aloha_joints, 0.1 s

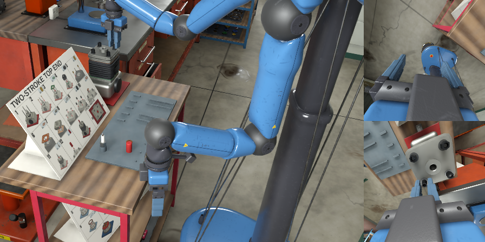R joints 22 36 74 0 -110 -90, 596 -420 1017, 0 0 -100, 93 -37 0, 19. L joints 26 -7 120 0 -113 -16, 347 347 940, 0 0 -100, 17 -99 0, 94. Torso joints 775. Base. Camera 309 1145 1775, -1 -81 -58, -100 -4 8
[0.456, -0.126, 2.096, -0.002, -1.971, -0.285, 1.00, 0.378, 0.633, 1.284, 0.001, -1.918, -1.572, 0.20, 0.775, 0.000, 0.000, 0.000]

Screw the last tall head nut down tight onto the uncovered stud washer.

[0.456, -0.126, 2.096, -0.002, -1.971, -0.285, 1.00, 0.377, 0.634, 1.285, 0.000, -1.920, -2.070, 0.20, 0.775, 0.000, 0.000, 0.000]
